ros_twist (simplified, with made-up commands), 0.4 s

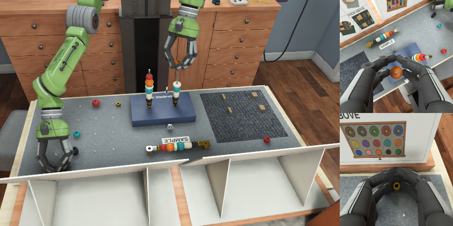R 750 -361 36, 71 0 -70, 0 -100 0, 0, tips 18 -8 146, 18 5 146, -18 15 147, -18 -14 146. L 539 37 247, 37 -22 -90, -50 -86 1, 0, tips 18 6 146, 18 -7 146, -18 -20 146, -18 20 147. Base. Camera 1249 -132 757, -69 16 -71, 16 99 6

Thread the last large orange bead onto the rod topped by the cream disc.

right_twist: {linear: {x: 0.000, y: 0.001, z: 0.000}, angular: {x: 0.00, y: 0.00, z: 0.00}}
right_gripper: {position: 0.000}
right_thumb: {thumb_x: 0.000, thumb_y: 0.000, thumb_z: 0.000}
right_index: {index_x: 0.000, index_y: 0.000, index_z: 0.000}
right_middle: {middle_x: 0.000, middle_y: 0.000, middle_z: 0.000}
right_ring: {ring_x: 0.000, ring_y: 0.000, ring_z: 0.000}
left_twist: {linear: {x: -0.020, y: 0.013, z: -0.042}, angular: {x: 0.00, y: 0.00, z: 0.00}}
left_gripper: {position: 0.000}
left_thumb: {thumb_x: 0.000, thumb_y: 0.000, thumb_z: 0.000}
left_index: {index_x: 0.000, index_y: 0.000, index_z: 0.000}
left_middle: {middle_x: 0.000, middle_y: 0.000, middle_z: 0.000}
left_ring: {ring_x: 0.000, ring_y: 0.000, ring_z: 0.000}
cmd_vel: {linear: {x: 0.000, y: 0.000}, angular: {z: 0.000}}
